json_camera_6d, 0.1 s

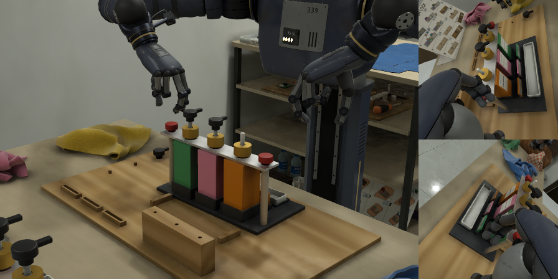R -89 -80 1370, 0 94 35, 72 24 -65, 50, tips 15 14 124, 24 79 125, 6 79 125, -10 40 66, -21 39 59. L 201 -41 1092, 0 94 35, 95 11 -29, 42, tips 15 -18 124, 24 -75 125, 6 -75 125, -10 -40 66, -21 -39 60. Base. Camera 1371, 0 -94 -35
{"right": {"position": [-0.089, -0.080, 1.370], "rotation": [0.691, -0.254, 0.677, 0.723, 0.241, -0.648], "gripper": 0.050, "thumb": [0.015, 0.014, 0.124], "index": [0.024, 0.079, 0.125], "middle": [0.006, 0.079, 0.125], "ring": [-0.010, 0.040, 0.066], "little": [-0.021, 0.039, 0.059]}, "left": {"position": [0.201, -0.041, 1.092], "rotation": [0.306, -0.338, 0.890, 0.952, 0.107, -0.286], "gripper": 0.042, "thumb": [0.015, -0.018, 0.124], "index": [0.024, -0.075, 0.125], "middle": [0.006, -0.075, 0.125], "ring": [-0.010, -0.040, 0.066], "little": [-0.021, -0.039, 0.060]}, "base": [0.000, 0.000, 0.000]}

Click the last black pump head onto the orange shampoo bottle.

{"right": {"position": [-0.105, -0.056, 1.414], "rotation": [0.710, -0.247, 0.659, 0.704, 0.248, -0.666], "gripper": 0.050, "thumb": [0.016, 0.014, 0.124], "index": [0.023, 0.079, 0.125], "middle": [0.005, 0.078, 0.125], "ring": [-0.010, 0.040, 0.066], "little": [-0.021, 0.039, 0.059]}, "left": {"position": [0.201, -0.041, 1.092], "rotation": [0.306, -0.337, 0.890, 0.952, 0.107, -0.286], "gripper": 0.042, "thumb": [0.015, -0.018, 0.124], "index": [0.024, -0.075, 0.125], "middle": [0.005, -0.076, 0.125], "ring": [-0.010, -0.040, 0.066], "little": [-0.021, -0.039, 0.060]}, "base": [0.000, 0.000, 0.000]}
